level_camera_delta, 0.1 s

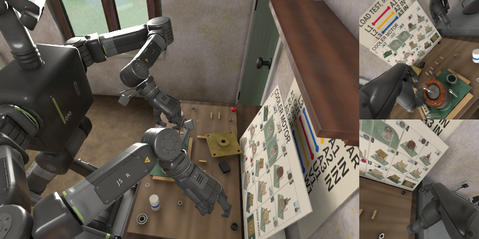R 46 580 280, 0 100 0, 88 0 -48, 96, tips 15 -9 124, 24 102 125, 6 105 125, -10 40 67, -21 39 61. L -52 588 553, 7 100 -3, -91 7 40, 11, tips 17 -28 106, 17 -65 108, 6 -43 74, -10 -40 66, -21 -39 59. Base. Camera 744, -2 70 71, 100 3 0

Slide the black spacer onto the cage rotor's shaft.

R503495500500508500475t500515500i500487500m500488500r500500500l500500499 L513479521501508501501t500500500i500500500m500500499r500500500l500500500
